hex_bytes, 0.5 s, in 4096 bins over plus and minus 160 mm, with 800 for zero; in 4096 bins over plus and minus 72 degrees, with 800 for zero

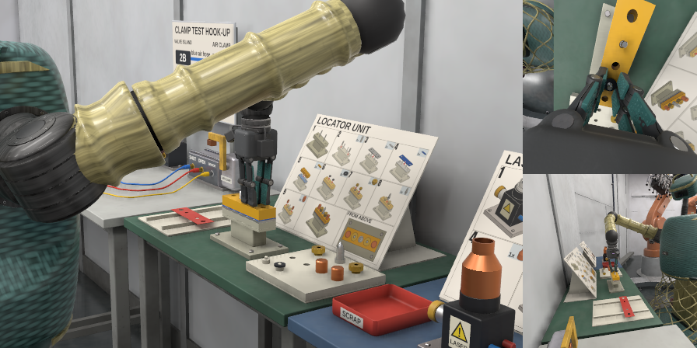R -12 397 1605, -1 100 0, 85 1 53, 19. Camera 520, 0 21 98, 100 0 0

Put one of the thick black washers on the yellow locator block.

80380681F800800800AA5
